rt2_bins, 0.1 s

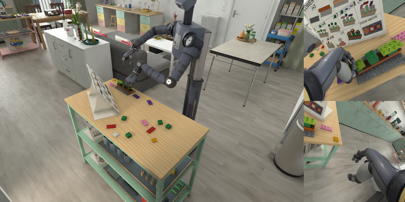R 505 -312 116, 0 0 -100, 100 -4 0, 48, tips 15 15 124, 24 78 125, 6 78 125, -10 40 66, -21 39 60. L 547 59 54, 7 -11 -99, -86 -52 -1, 0, tips 18 -39 104, 19 -52 105, 7 -43 74, -10 -40 66, -21 -39 60. Base. Camera 697 1470 893, -20 -79 -57, -97 23 3

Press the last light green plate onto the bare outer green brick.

0 128 128 128 128 128 128 127 128 128 128 128 128 128 128 128 128 128 128 128 128 128 128 128 128 134 128 128 128 255 128 128 128 128 126 128 128 128 128 128 128 128 128 128 128 128 128 128
